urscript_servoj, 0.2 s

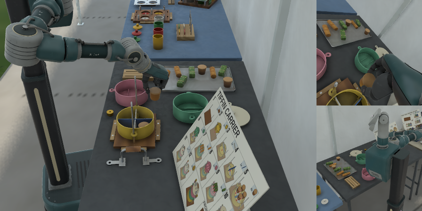R joints 91 110 -109 121 88 -39 -1, 357 -388 161, -5 12 -99, 98 20 -2, 21, tips 16 22 124, 15 71 125, 6 45 63, -10 43 56, -22 42 51. Torso joints 772. Base. Camera 110 -1469 867, 19 79 -58, 97 -24 -1
servoj([1.5951, 1.9205, -1.9097, 2.1163, 1.5412, -0.6834, -0.0246])
rq_move(198)
set_thumb([0.016, 0.022, 0.124])
set_index([0.015, 0.071, 0.125])
set_middle([0.006, 0.045, 0.063])
set_ring([-0.010, 0.043, 0.056])
set_little([-0.022, 0.042, 0.051])
set_torso([0.772])
set_base([0.000, 0.000, 0.0000])

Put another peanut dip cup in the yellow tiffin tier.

servoj([1.6246, 2.0197, -1.9857, 2.1158, 1.7183, -0.7147, -0.3697])
rq_move(237)
set_thumb([0.016, 0.034, 0.122])
set_index([0.017, 0.059, 0.122])
set_middle([0.006, 0.044, 0.063])
set_ring([-0.011, 0.043, 0.056])
set_little([-0.021, 0.041, 0.051])
set_base([0.000, 0.000, 0.0001])
